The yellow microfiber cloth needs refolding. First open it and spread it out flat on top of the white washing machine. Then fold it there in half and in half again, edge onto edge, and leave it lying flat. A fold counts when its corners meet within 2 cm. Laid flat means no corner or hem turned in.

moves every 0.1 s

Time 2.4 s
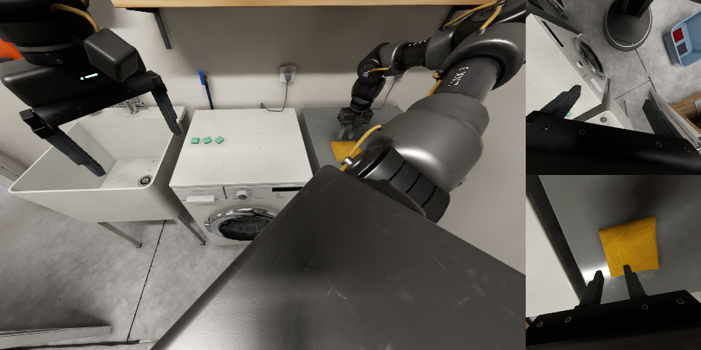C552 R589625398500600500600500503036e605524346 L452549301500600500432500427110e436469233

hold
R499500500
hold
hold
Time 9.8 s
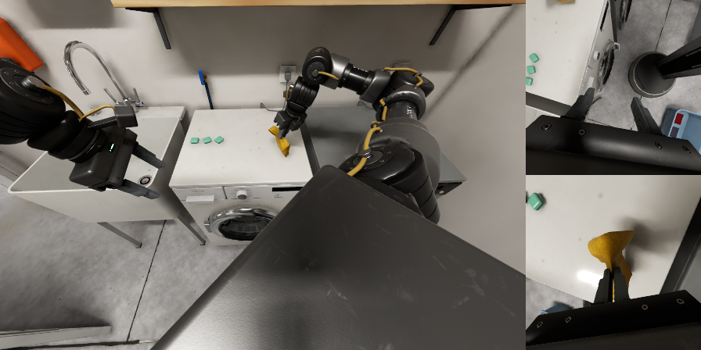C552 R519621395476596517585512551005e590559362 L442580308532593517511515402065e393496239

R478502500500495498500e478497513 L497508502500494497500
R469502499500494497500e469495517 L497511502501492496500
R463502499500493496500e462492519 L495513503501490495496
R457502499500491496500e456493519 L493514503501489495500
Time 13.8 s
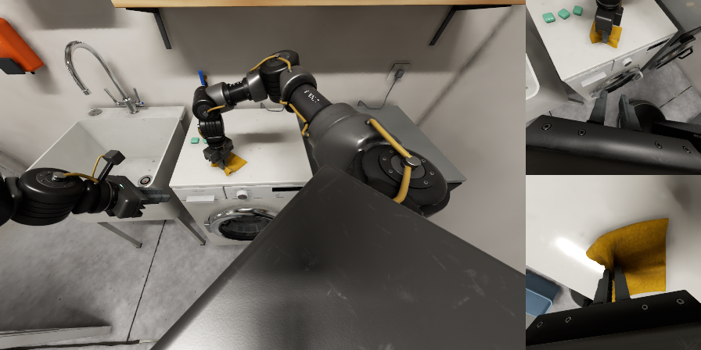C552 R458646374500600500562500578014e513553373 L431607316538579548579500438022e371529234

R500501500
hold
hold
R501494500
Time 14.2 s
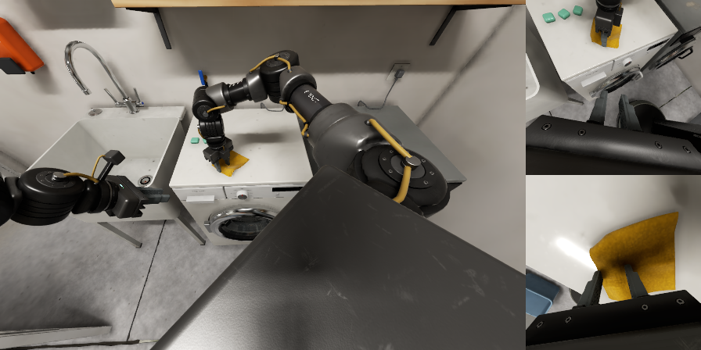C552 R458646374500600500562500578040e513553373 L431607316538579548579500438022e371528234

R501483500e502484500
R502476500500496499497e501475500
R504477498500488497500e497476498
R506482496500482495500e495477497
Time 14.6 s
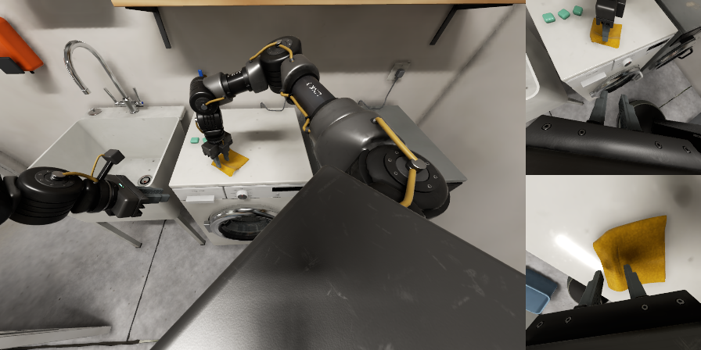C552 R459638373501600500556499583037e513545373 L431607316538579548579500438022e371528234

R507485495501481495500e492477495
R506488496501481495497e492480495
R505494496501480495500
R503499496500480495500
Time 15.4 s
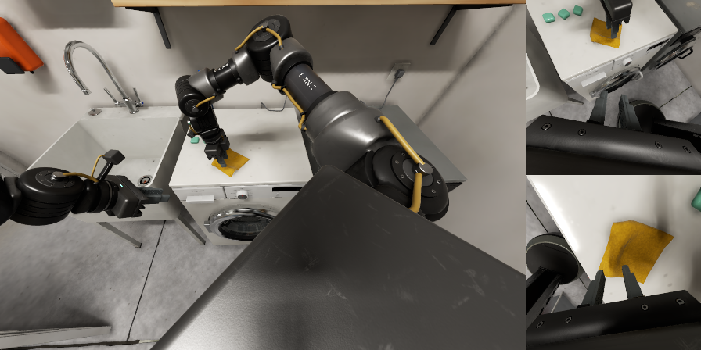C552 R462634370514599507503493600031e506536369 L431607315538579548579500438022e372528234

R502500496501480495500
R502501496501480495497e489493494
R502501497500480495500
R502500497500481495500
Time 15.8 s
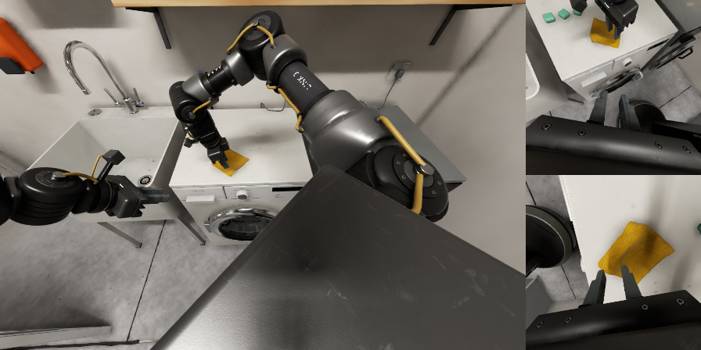C552 R463634369518598512474493596028e501534367 L431607315538579548579500438022e372528234

R502500497501481495500
R502501496501481495497
R502501496501480495500
R502500497501480495500
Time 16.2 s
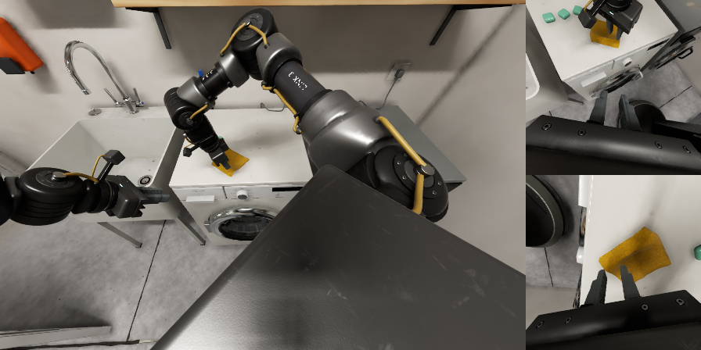C552 R464634367521596518448495585025e498533365 L431607315538579548579500438022e371528234

R502500497501480495500
R502501497501481495497
R502501497500481495500
R501500497500485496500e493495495
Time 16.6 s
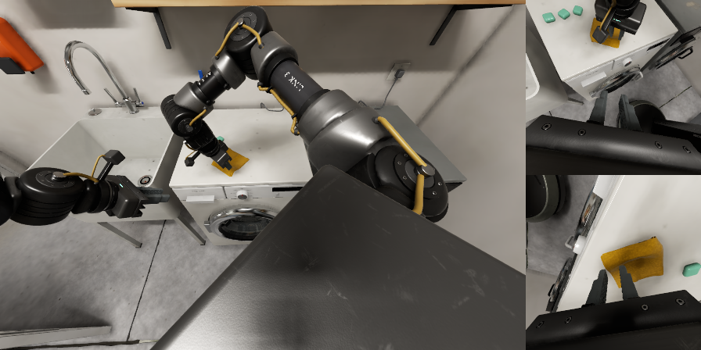C552 R465635366521594525426499567022e495532363 L431607315538579548579500438022e372528234

R500500498500492498500
hold
R500500500
hold
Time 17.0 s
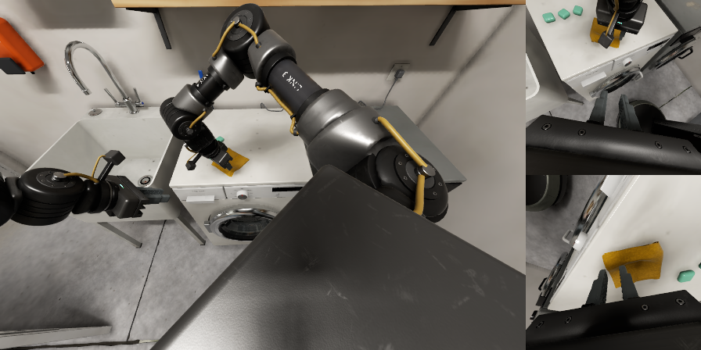C552 R465635366521594527421500562022e494531363 L431607316538579548579500438022e372529234

hold
hold
R501499500
hold
hold
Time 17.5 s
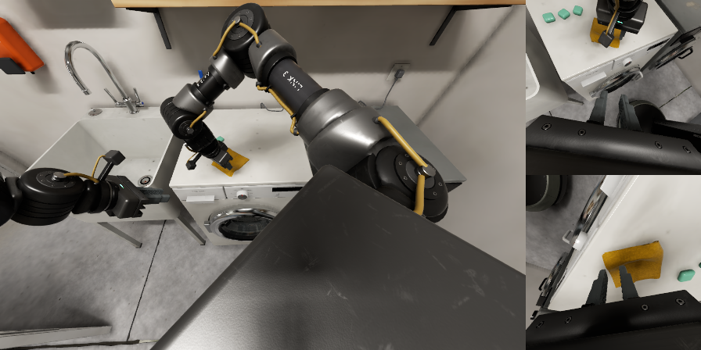C552 R465635366521594527422500562022e494531363 L431607315538579548579500438022e372529234

R501500500
hold
hold
R499513504
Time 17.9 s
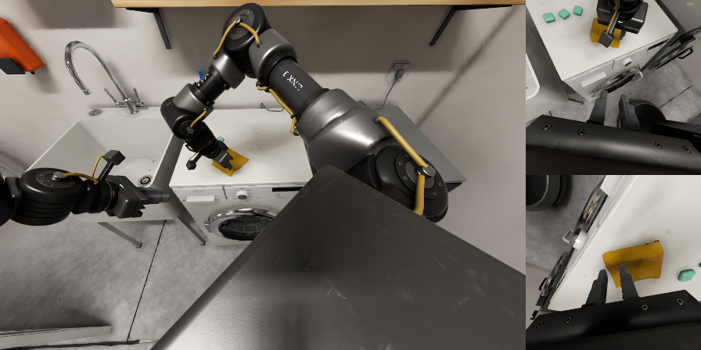C552 R465635366521594527422500562022e494531363 L431607316538579548579500438022e371529234

R499525508
R499525507
R500515504
R500509500
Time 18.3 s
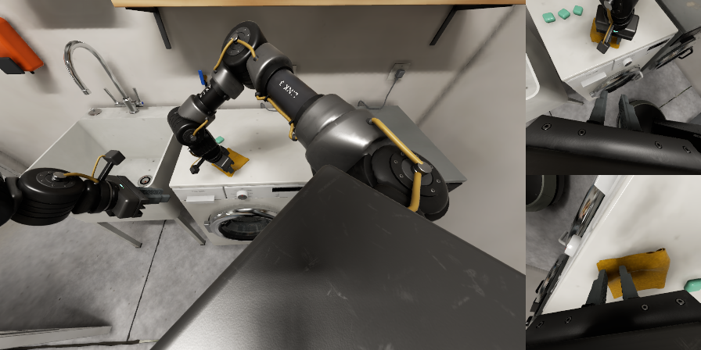C552 R465644368521594526422500562022e493538363 L431607315538579548579500438022e372528233

R500507499
hold
hold
hold
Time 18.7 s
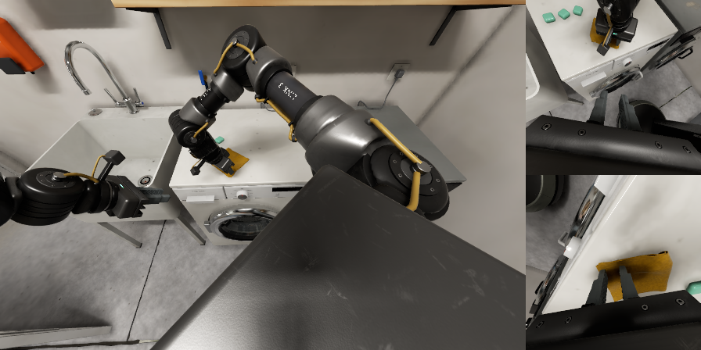C552 R465645368521594527422500562022e493539363 L431607315538579548579500438022e372529234

hold
R500501500
hold
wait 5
R500501500500500500490
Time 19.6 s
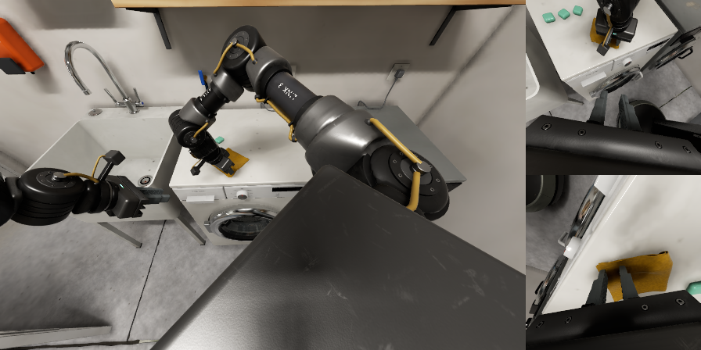C552 R465645368521594527422500562022e493540363 L431607316538579548579500438022e371529234

R500501500500500500490
R500501500500500500492
R500501500500500500494
R500501500500500500494
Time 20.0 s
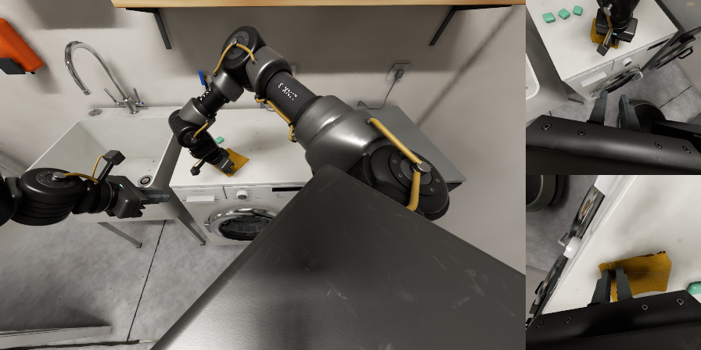C552 R464645368521594527422500562004e493540363 L431607316538579548579500438022e371529234

hold
R501501500500500500495
hold
hold
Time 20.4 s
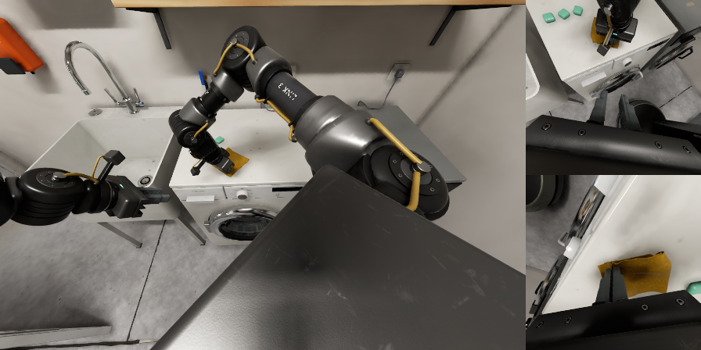C552 R465645368521594527422500562002e493540363 L431607316538579548579500438022e371529234

hold
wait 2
R500494501496500504500 L503503506
R500488502491500507500 L507506512
R501484504488500509500 L510508515
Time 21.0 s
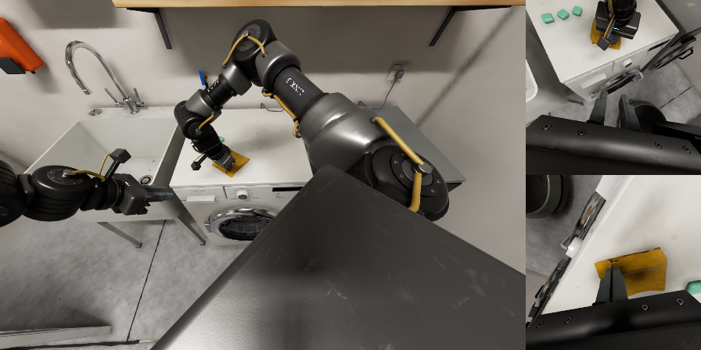C552 R465642369515597520422500562002e499537366 L432609319538579548579500438022e373530236

R502484504488500509500e543497518 L511508516501500499500
R503483507487500510500 L515512522
R505483509487500510500 L518516530
R505483512486500511500 L522519535501500499500e522517533
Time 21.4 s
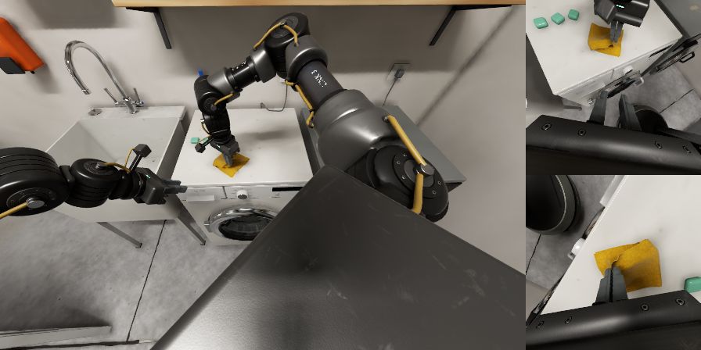C552 R466635372501600502421500562002e517536373 L439614329539578549578500438022e378535245

R507485513486500510500 L523519535502500499500e523517531
R508488513487500510500 L522519534
R509491513489500509500 L521518534502500500500
R509493513490500508500 L521518534502499499500
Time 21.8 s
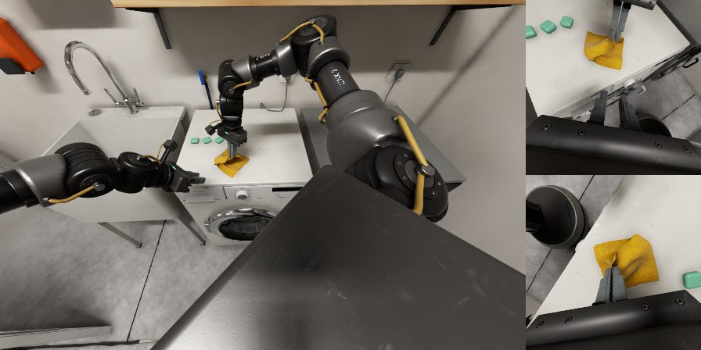C552 R469631377487598484421500562002e532537375 L448622343540577550578500438022e388542258

R509494513490500508500 L521518533
R509495514489500508500 L521518534502500499500
R510495514489500508500 L521518534
R509494514490500508500 L521518533
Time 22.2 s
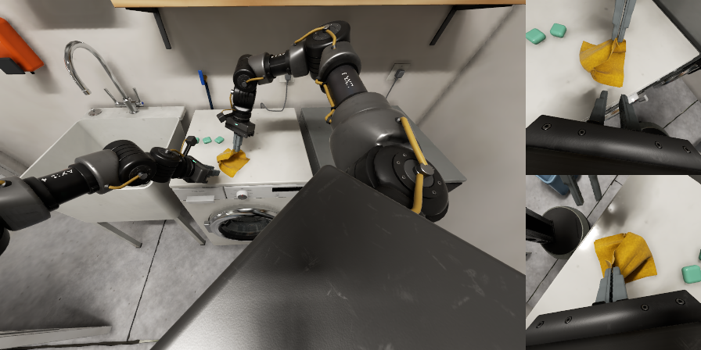C552 R473628383476592470421500562002e541539376 L457630357541575552578500438022e400552267

R508493513490500508500 L520517531501499499500
R506495508494500505500 L512510519
L504504507
L499500500501500500500
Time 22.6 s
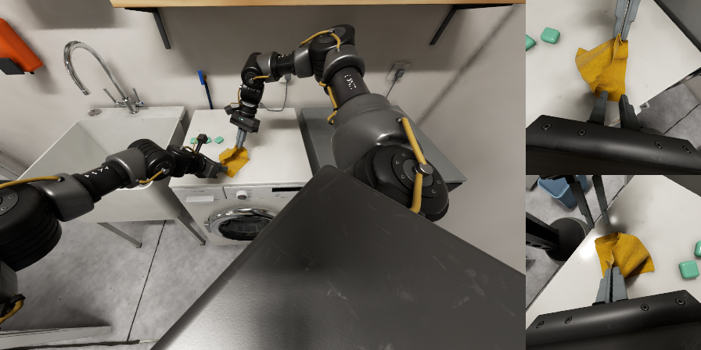C552 R475627386471588463421499562002e544541376 L461634363541575552579500438022e410557272

hold
hold
hold
hold
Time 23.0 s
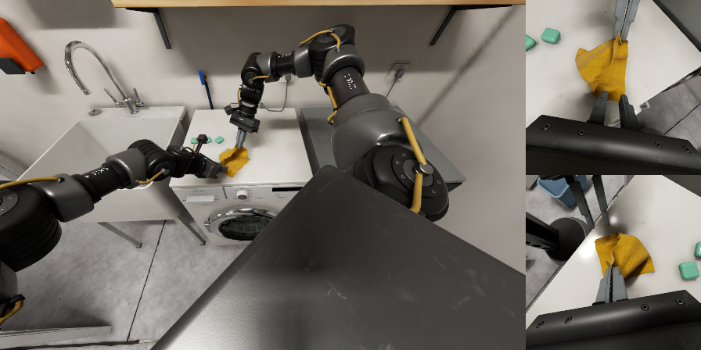C552 R475627386471588464421500562002e544541376 L461634364541574553579500438022e410558273

R500501500 L501499501
L501499500
hold
R501500500
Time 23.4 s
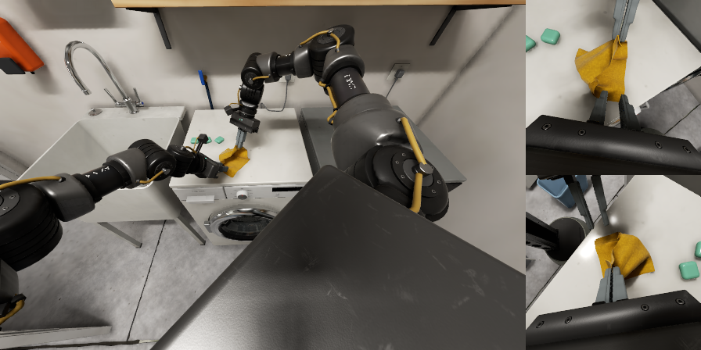C552 R475627386471588464421500562002e544541376 L462633364541574553579500438022e411558273

hold
L500500500
L500500500
L503506503
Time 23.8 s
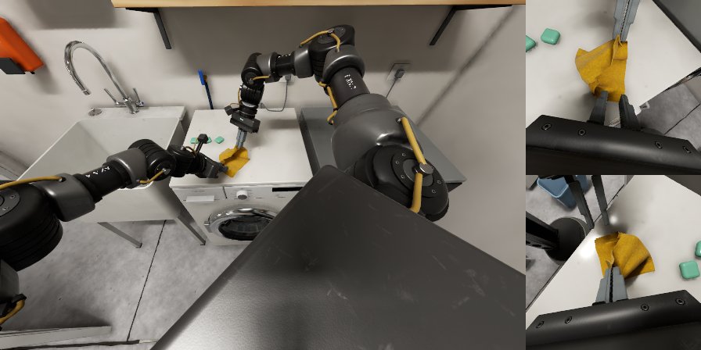C552 R475627386471588464421500562002e544541376 L462633364541574553579500438022e411558273

L508513506
L512519509
R500500500499500500500 L512521509
L508517507
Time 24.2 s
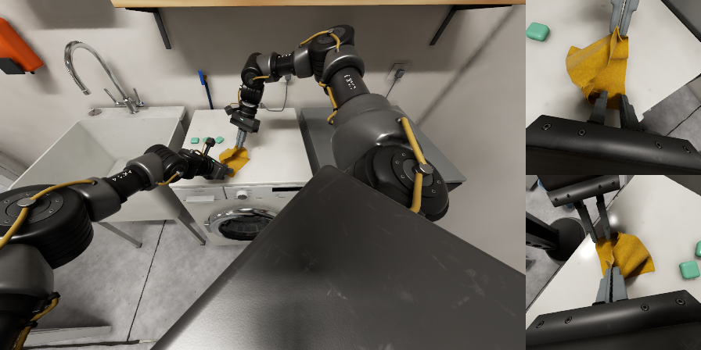C552 R475627386471588463421500562002e544541376 L466641367542574552579500438022e418564275

L503512502
L499509500
L500508499
L500505500
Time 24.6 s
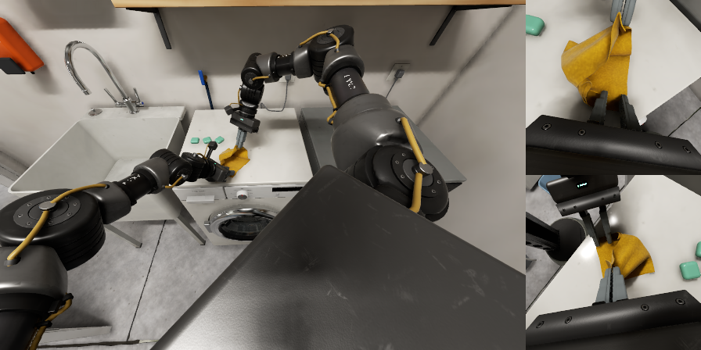C552 R475627386471588463421500562002e544541376 L466645368542574553579500438022e421567276

hold
hold
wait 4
L500502499500500500490
L500502499500500500490
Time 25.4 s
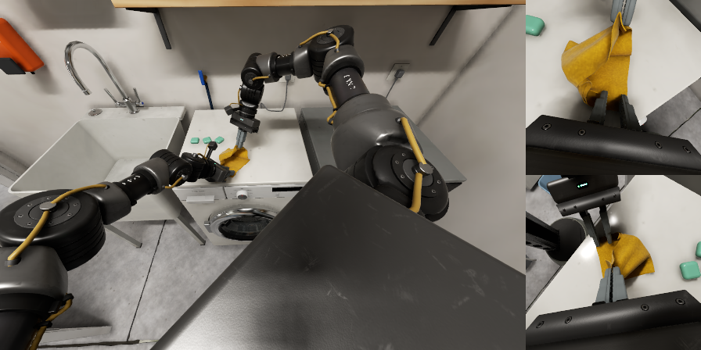C552 R475627386471588463421500562002e544541376 L466645368542574553579500438022e420567276

L500502500499500501490
hold
L500502499499500500494
L500502499500500500494
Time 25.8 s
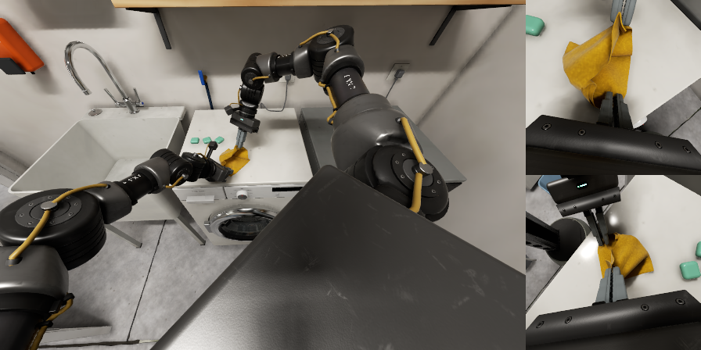C552 R475627386471588463421500562002e544541376 L466645368541574553579500438004e420567276

hold
hold
hold
hold
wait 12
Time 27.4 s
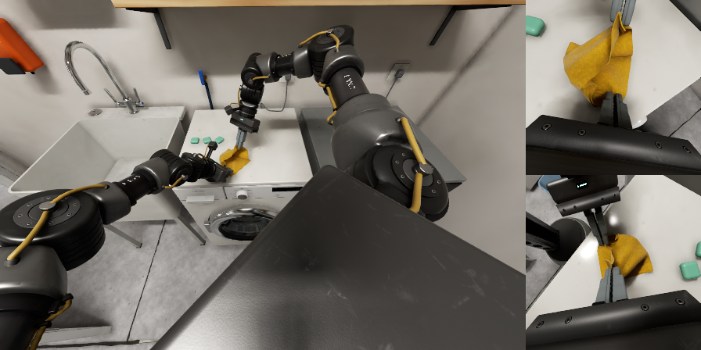C552 R475627386471588463421500562002e544541376 L466645368541574553579501438003e420567276

hold
hold
hold
hold
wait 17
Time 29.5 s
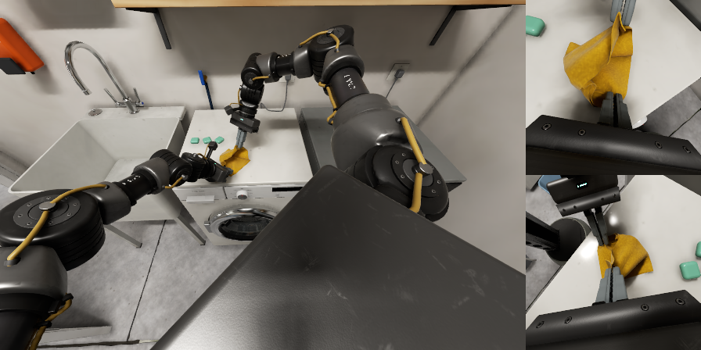C552 R475627386471588463421500562002e544541376 L466645368541574553579501438003e420567276

hold
hold
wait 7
R500497500 L500490502
R500493500 L500478504
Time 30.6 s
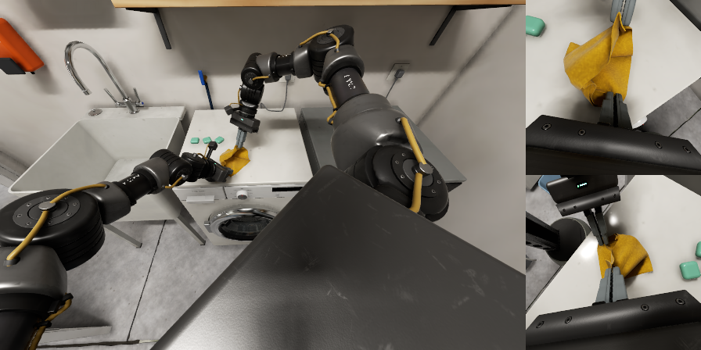C552 R475627386471588463421500562002e544541376 L466644368541574553579500438003e420566276

R500490500 L501469506500500500495
R500490499 L501471505
L500480503
hold
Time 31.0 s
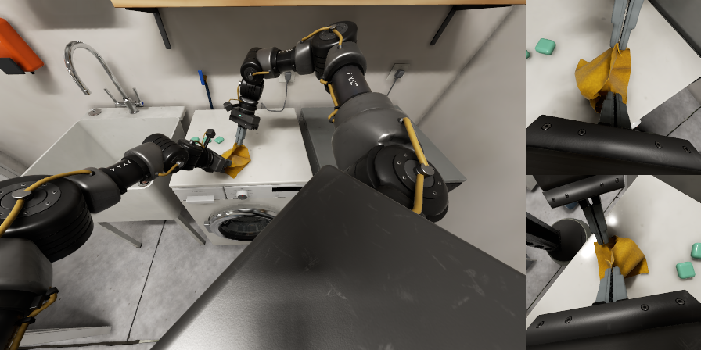C552 R475623386471588463421500562002e544539376 L466633370541574553579501438002e420559277

R500500500
hold
L500500500
hold
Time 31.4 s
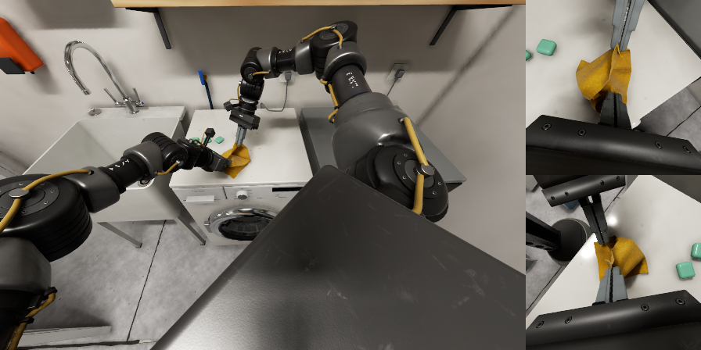C552 R475623386471588463421500562002e545539376 L466633370541574553579500438002e420559276

hold
hold
hold
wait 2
R499499499
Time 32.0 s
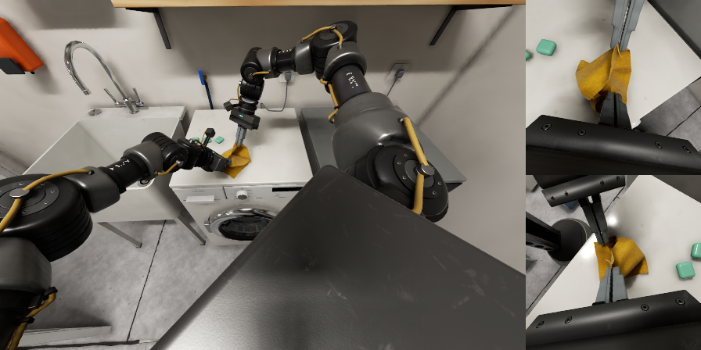C552 R475623386471588463421500562002e544539376 L466633370541574553579500438002e420559276

L499500499
hold
hold
hold
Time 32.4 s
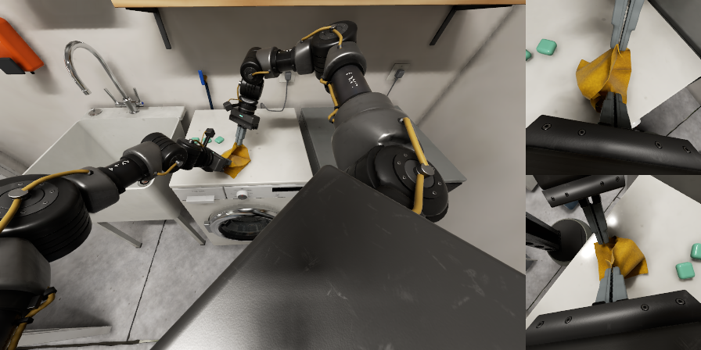C552 R475623386471588463421500562002e544539376 L466633370541574553579500438002e420559276

R503489513506501501500 L496486501502498498500
R505479527511503503500 L492473502504497497500
R507473534513504503500 L489465503505496496500
R507473534513503503500e514484496 L491466502505496496500
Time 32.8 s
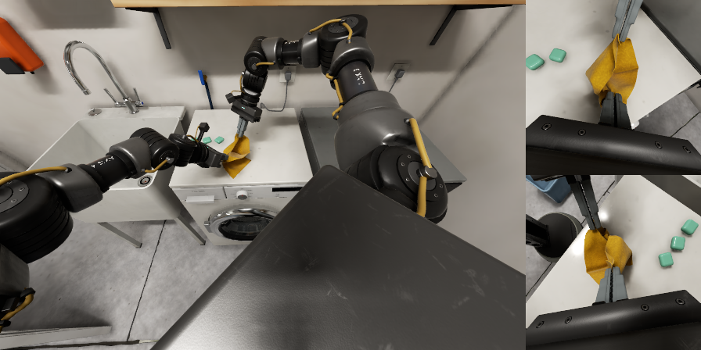C552 R477617395467591474424490564002e549536375 L464624371542570557581500441002e414555274

R507473535514503503500e514483495 L490466503506496496500
R505473535514504504500 L489466504506496496500
R499472530512506506500 L490465508505496497500
R494469526510509508500 L490463513504495498500
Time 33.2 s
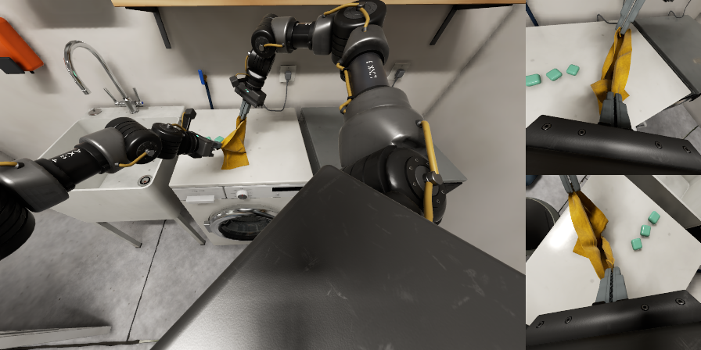C552 R479605408461592494428474565002e554530373 L460610373542564565584500446002e407549271

R491469524509511510500 L491462515504495498500
R491469523508511510500 L491462516505495497500
R490468524508510510500 L490461516505495497500
R490467523509510510500 L489463515504495498500
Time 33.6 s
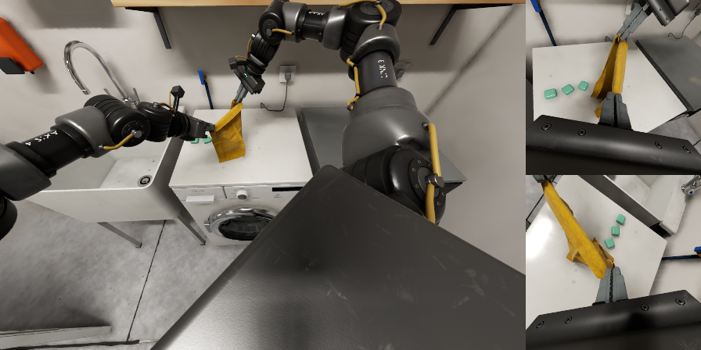C552 R475592418449586511443458570002e559529372 L456594380539558571588500452002e407543271

R490467524509511510500 L489462515505495498500
R492470522508510509500 L491465514505495498500
R495480515506507506500 L494476509
hold
